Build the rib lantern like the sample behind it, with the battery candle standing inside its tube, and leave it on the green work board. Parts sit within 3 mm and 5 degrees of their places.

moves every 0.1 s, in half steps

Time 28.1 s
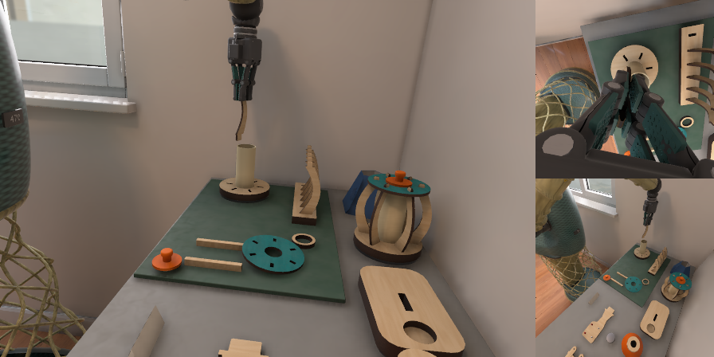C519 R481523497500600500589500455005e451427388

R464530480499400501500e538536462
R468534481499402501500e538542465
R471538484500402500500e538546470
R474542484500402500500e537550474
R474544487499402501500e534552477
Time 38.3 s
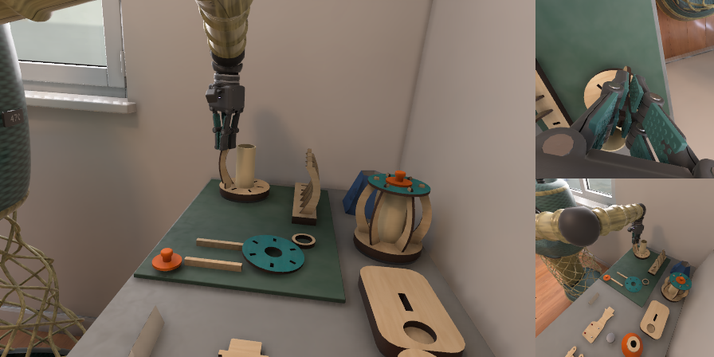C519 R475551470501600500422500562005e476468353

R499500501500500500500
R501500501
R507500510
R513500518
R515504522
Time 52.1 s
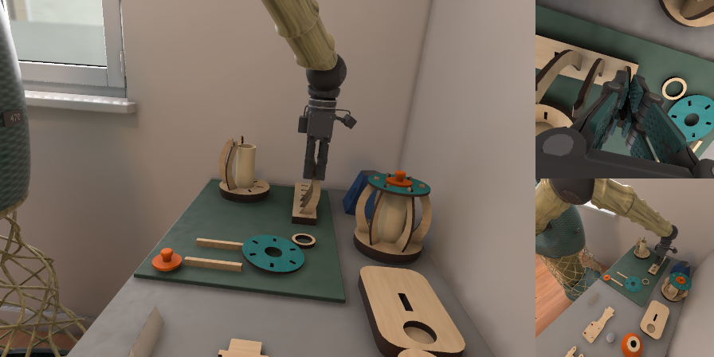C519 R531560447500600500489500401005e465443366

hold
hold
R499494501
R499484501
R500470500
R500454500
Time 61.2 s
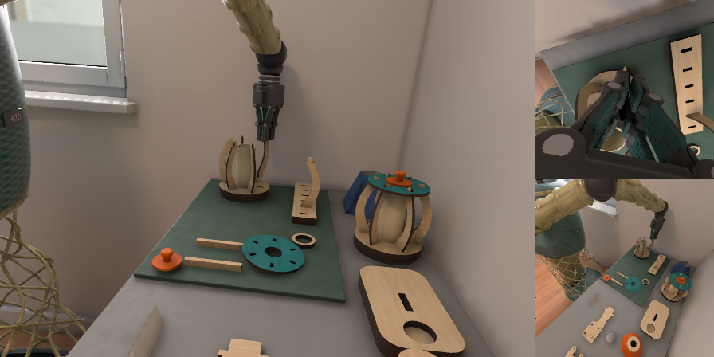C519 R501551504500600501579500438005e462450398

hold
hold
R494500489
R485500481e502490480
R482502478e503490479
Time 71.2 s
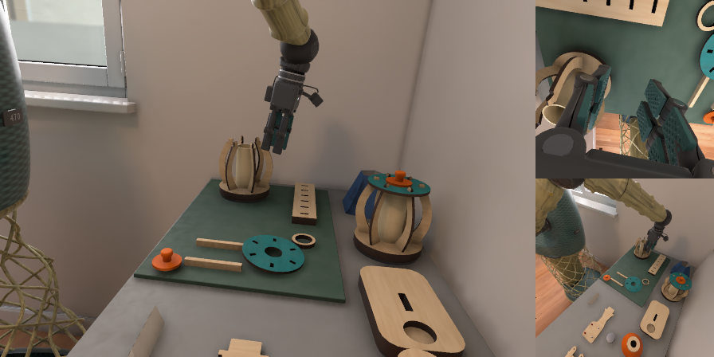C519 R507547456481598504474499403044e460434367

R504532384507516528510e528542390
R503536385507518528500e524548389
R498540387507518531507e520554390
R496544390510516531500e516556392
R491546391511516529500e510558395
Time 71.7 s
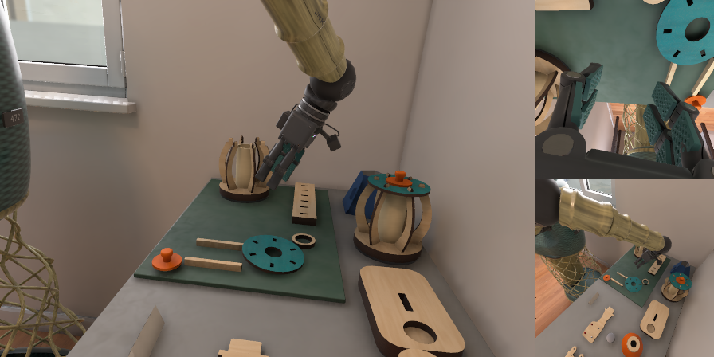C519 R507558425457589517460498408062e466447337

R487550393511516526500e503560394
R485554396511514524500e497560400
R483556403511512521500e494556410
R482556410508510518500e491554418
R483546430505508513500
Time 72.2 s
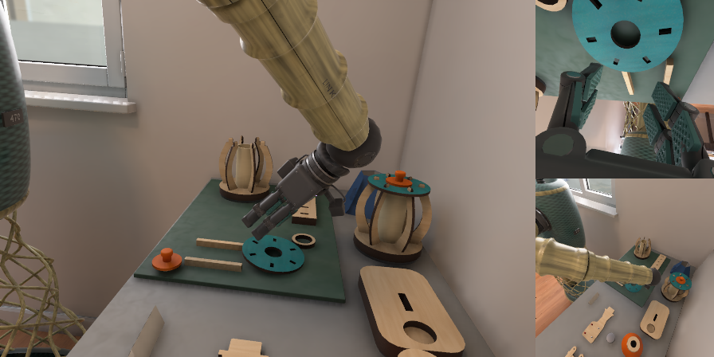C519 R503571401445578530450498413062e465463311

R487538452503504508500
R493520478
hold
hold
hold
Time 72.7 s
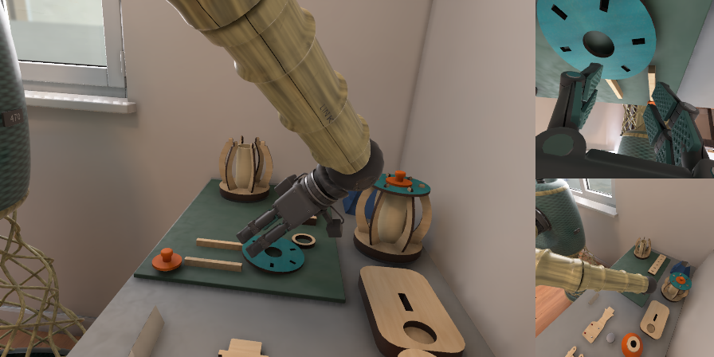C519 R502577394442575532449497414062e464466305

hold
R501512501
R501524501501500501500
R501532501
R503532503
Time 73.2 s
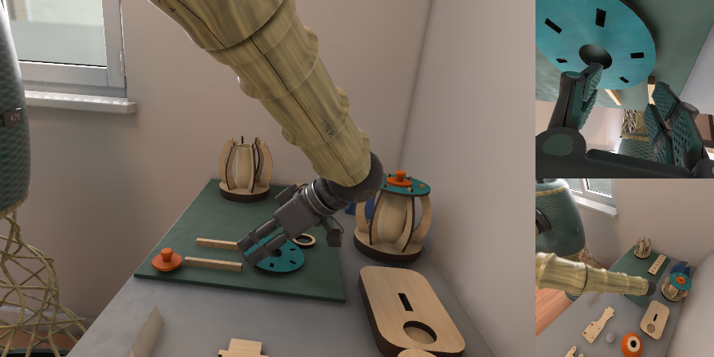C519 R502581394442574533449497414062e465469306

R500524503
R497512500
R499504499
hold
R500500500500500500460
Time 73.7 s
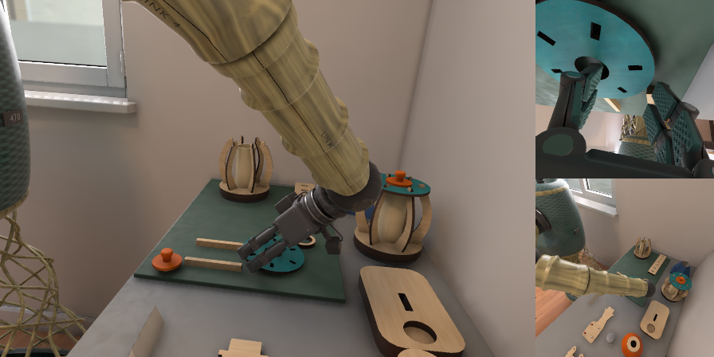C519 R502585394442574533449497414062e466471307

R499500501500500500460
R499500501500500500460
R499498501500500500460
R500500500500500500490
R500500500499500499490
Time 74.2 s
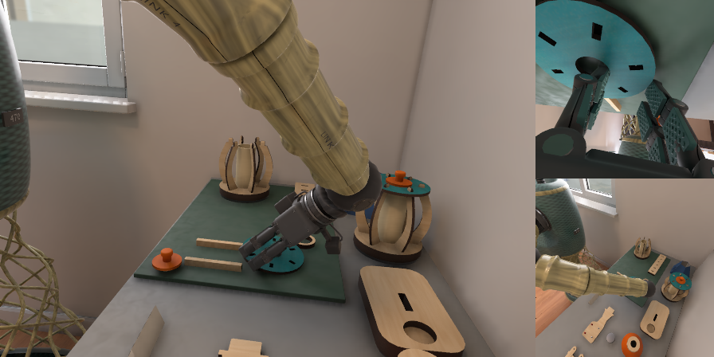C519 R502584394442574533449498414045e466471307

R500500500499500499490
hold
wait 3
R499492501e498504493
R499482501e495496493
R500466500
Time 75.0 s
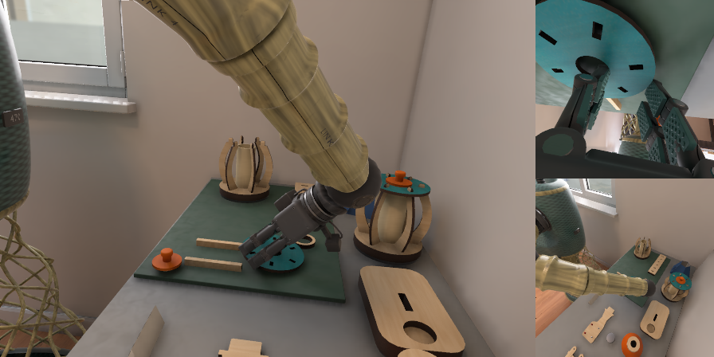C519 R502583394442575532449497414045e466471306

R500452503500502500500
R499436516500508500500
R496424531499514499500
R490420558498522496500e479446499
R485424581498528496500e480446506
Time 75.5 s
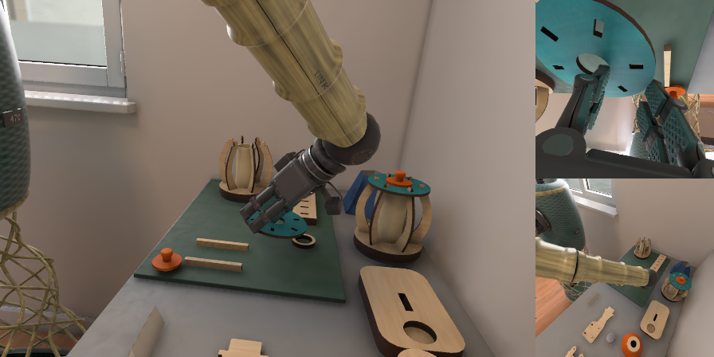C519 R502568399446576536442497419045e461459306

R483432596497532494500e484442520
R483438604498536493500
R483448607498538493500
R482452608497538494500
R483456610497534494500e487438567
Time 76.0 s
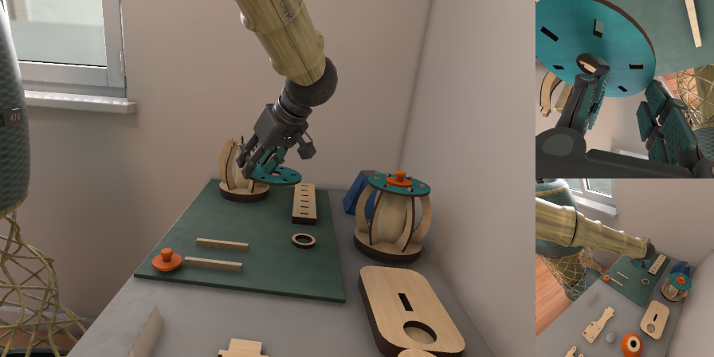C519 R497551426463579548419499441045e457441317

R482460611497530494500e490444575
R480468613497522497500e495454585
R480472615499514499500e499466592
R480482613e505482586
R483488601e507492578
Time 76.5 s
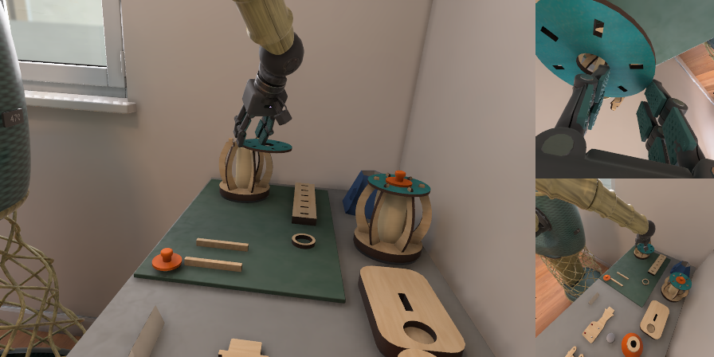C519 R491542459476582552409500459045e456430340

R485498576501500499500e508500559
R489504553e507504539
R495504528
hold
hold
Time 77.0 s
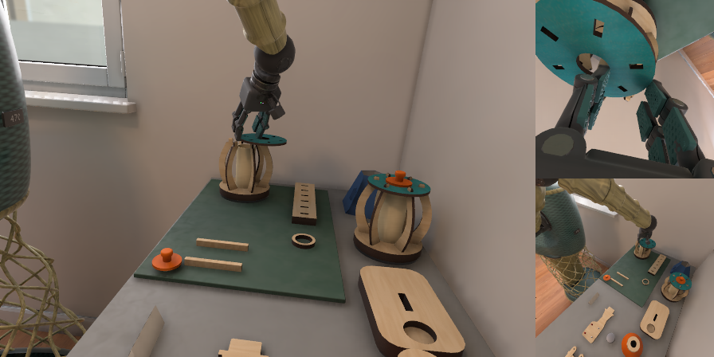C519 R489542471476582552409500459045e457430350

hold
hold
R500500500
R492498509
R478496524501500499500
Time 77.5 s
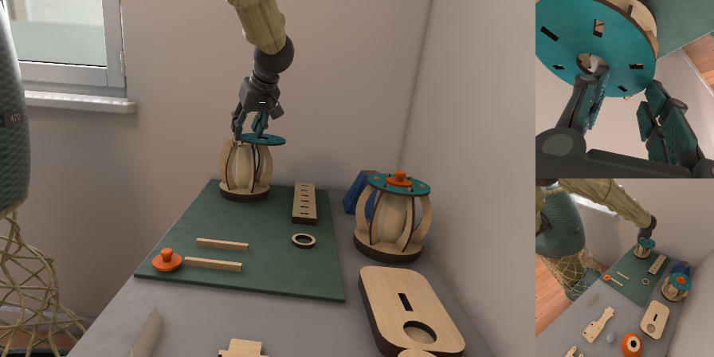C519 R487542472476582553409500459045e457430350

R466496540
R458500551501498496500
R461504548
R469508537
R480508522
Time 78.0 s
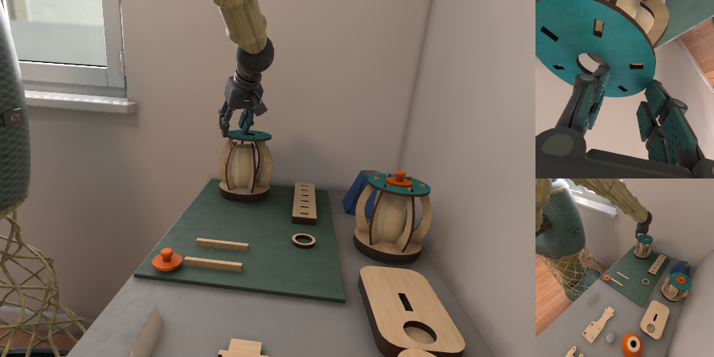C519 R478543484477582553409502458045e456428360

R490510510
R496510504501498499500
R499512501
R500516500500500500500
R499522501e513516501
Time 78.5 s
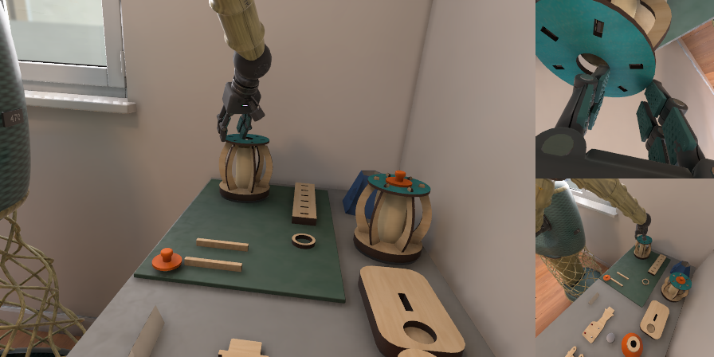C519 R477546484477582553410503457045e457429362

R499520501
R500510500
hold
hold
R500500500500500500515
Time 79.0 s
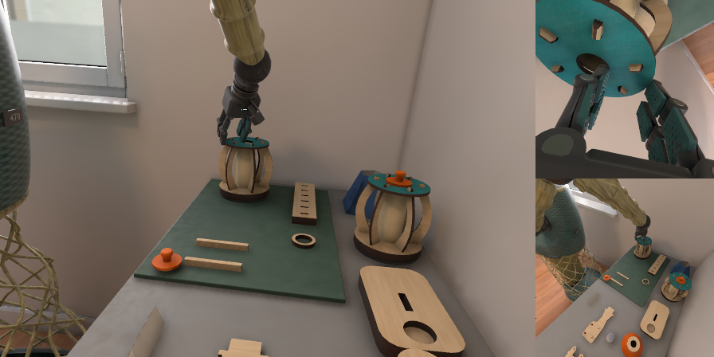C519 R477548485478582553410503457045e458431361

hold
hold
hold
R499498501
R500484500
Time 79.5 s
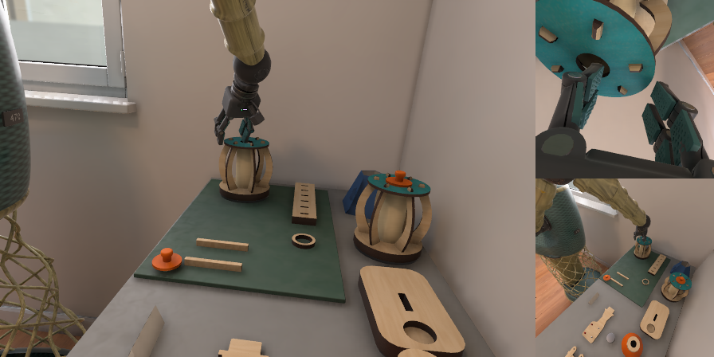C519 R477548485477582553410503457060e458431361

R500468500
R500450500
R499446499
R495466482497498500500
R490496458496494499500
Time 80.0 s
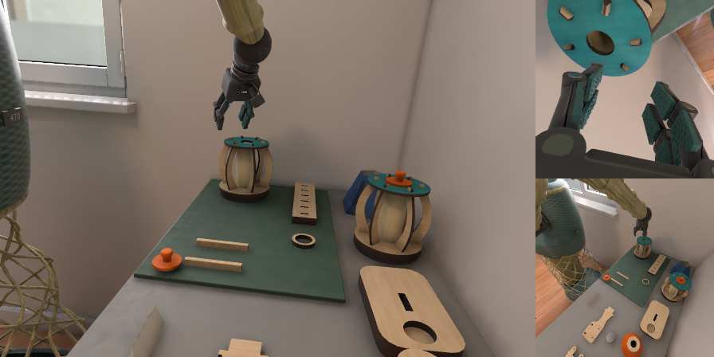C519 R476538482477582552410503456060e454425359

R483518430493490496500e489488462
R477528408487484493495e484484458
R472536392484480491500
R472540389481478491492
R471542386478474488500
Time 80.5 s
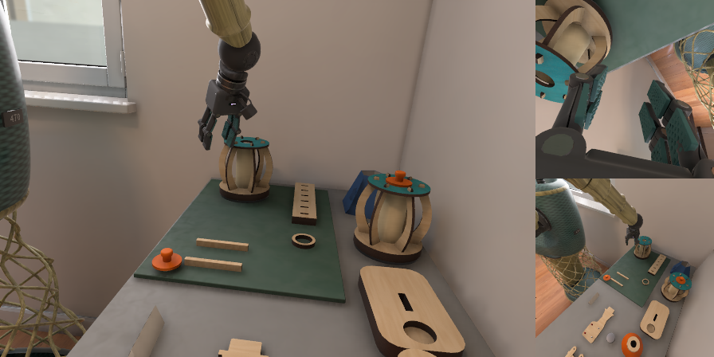C519 R470547455476590537419503442051e449420349

R471544386478472485496e468466490
R470544388477472484500e469468496
R471544384478470482497e465464506
R473544385479470481500e461460513
R473544388479472481500e461462521
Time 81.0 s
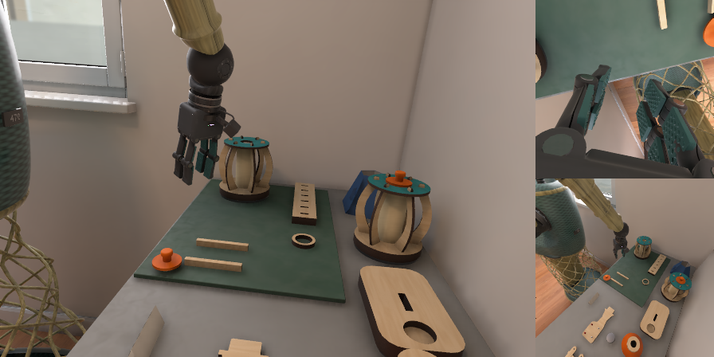C519 R463559424485598515437503422044e440410347

R472544389481474482500
R473546388484474482500
R473546391485478484500
R475544401488482486500e477478552
R481538423491488489500e488488549
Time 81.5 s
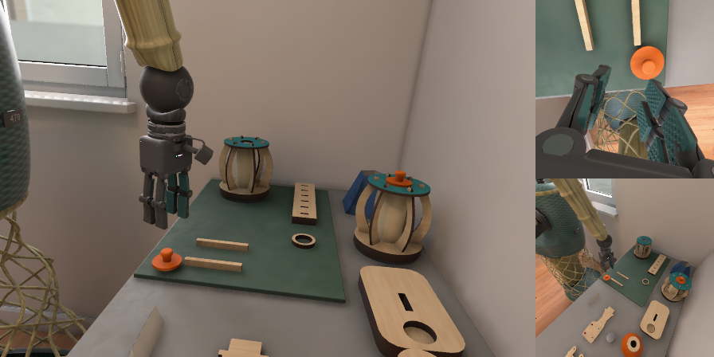C519 R456571396497600502454501411044e432403355

R487528447494492492500
R493516472
R498504493
hold
hold
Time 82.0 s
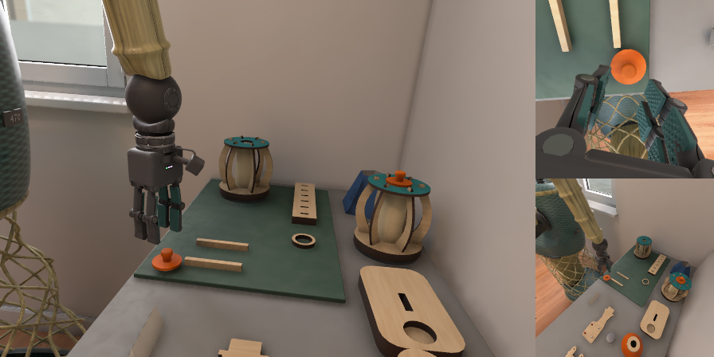C519 R455574391500600500456500410044e431402361

hold
R501514499
R503526497
R504536498
R503538500
